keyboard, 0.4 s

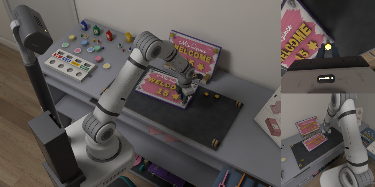R 168 1418 1220, 0 100 0, 42 0 -91, 22. Base. Camera 1487, -3 74 67, 100 5 0

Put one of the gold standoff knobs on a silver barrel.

> a1 f6 w1 x9
